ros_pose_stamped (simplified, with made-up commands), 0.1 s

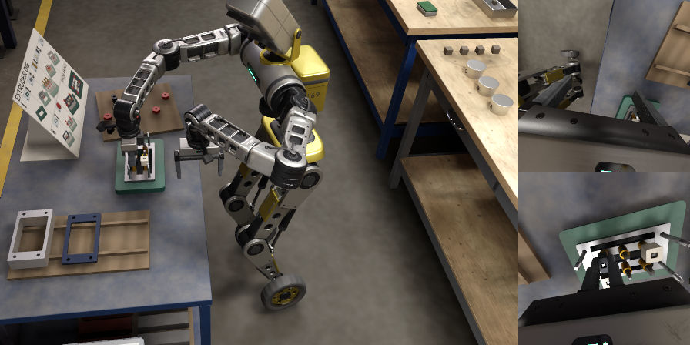R 527 23 75, 0 0 -100, -21 -98 0, 15. L 360 242 181, 0 0 -100, 98 -21 0, 110. Base. Camera 646 1340 1320, -28 -65 -71, -94 34 6
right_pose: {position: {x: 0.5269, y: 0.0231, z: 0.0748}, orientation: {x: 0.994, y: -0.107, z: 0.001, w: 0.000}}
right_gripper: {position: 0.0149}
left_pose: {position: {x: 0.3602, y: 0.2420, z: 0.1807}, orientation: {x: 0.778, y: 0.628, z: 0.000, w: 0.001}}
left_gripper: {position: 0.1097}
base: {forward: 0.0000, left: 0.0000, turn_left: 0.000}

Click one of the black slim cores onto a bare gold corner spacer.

right_pose: {position: {x: 0.5269, y: 0.0233, z: 0.0758}, orientation: {x: 0.994, y: -0.107, z: 0.001, w: 0.001}}
right_gripper: {position: 0.0299}
left_pose: {position: {x: 0.3602, y: 0.2421, z: 0.1806}, orientation: {x: 0.778, y: 0.628, z: 0.000, w: 0.001}}
